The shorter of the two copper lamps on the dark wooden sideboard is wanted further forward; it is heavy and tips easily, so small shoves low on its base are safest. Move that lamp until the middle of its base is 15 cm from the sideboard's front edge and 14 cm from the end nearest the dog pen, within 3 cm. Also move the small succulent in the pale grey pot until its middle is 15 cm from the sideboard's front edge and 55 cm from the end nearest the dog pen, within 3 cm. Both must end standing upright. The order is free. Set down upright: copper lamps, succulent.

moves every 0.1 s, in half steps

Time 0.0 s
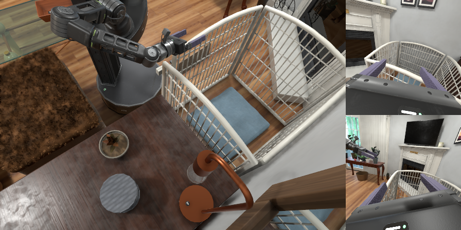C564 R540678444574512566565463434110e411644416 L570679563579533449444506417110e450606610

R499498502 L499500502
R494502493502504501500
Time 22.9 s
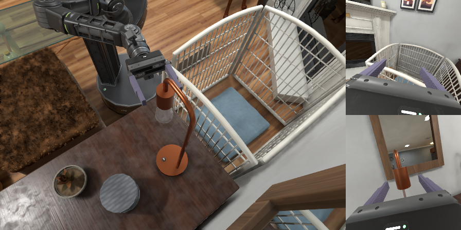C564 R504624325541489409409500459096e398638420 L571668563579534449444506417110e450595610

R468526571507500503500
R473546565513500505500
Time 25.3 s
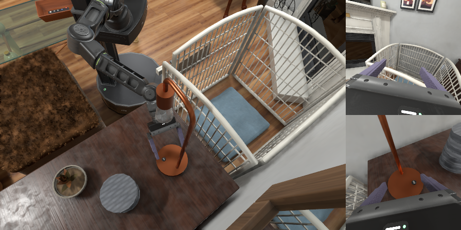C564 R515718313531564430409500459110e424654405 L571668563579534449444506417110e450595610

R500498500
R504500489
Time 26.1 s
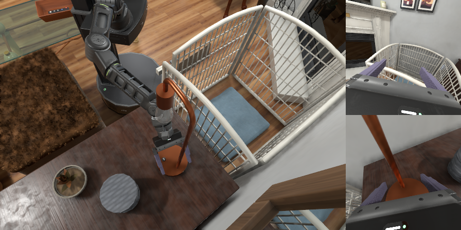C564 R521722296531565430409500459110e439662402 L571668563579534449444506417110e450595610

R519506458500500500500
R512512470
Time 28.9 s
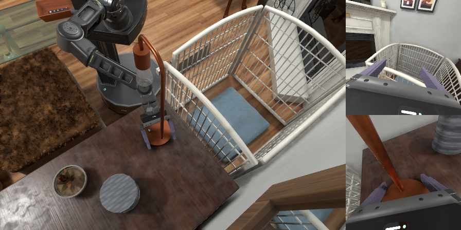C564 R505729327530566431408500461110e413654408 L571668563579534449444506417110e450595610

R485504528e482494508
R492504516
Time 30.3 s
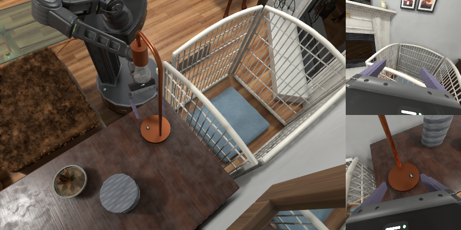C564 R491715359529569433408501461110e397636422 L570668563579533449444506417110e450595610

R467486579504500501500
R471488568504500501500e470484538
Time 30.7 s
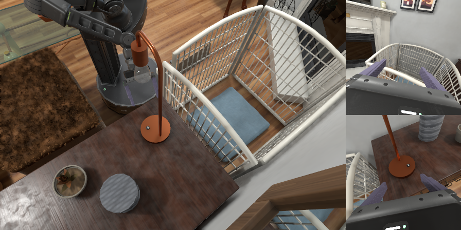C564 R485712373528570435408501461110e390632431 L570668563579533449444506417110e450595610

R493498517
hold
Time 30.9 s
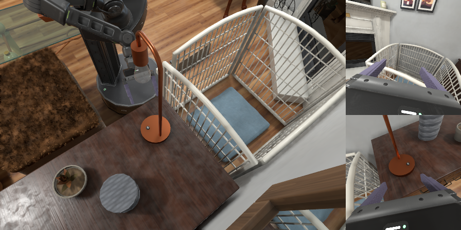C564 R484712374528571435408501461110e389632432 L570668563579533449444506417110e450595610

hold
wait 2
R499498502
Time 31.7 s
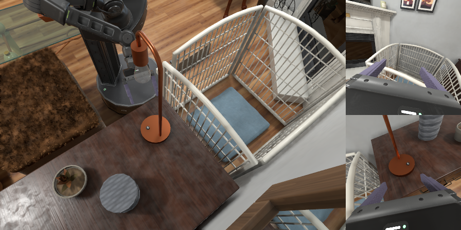C564 R484712374528571435408501461110e389631432 L570668563579533449444506417110e450595610

hold
hold
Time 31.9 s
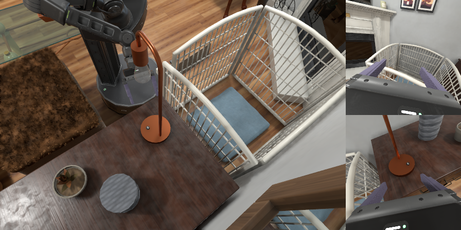C564 R484712374528571435408501461110e389631432 L570668563579533449444506417110e450595610

hold
hold
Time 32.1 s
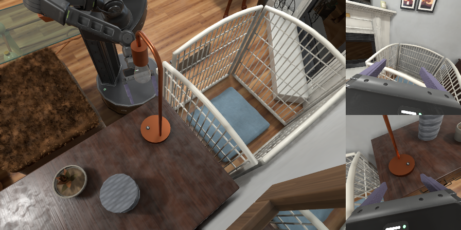C564 R484712374528571435408501461110e389631432 L570668563579533449444506417110e450595610

done
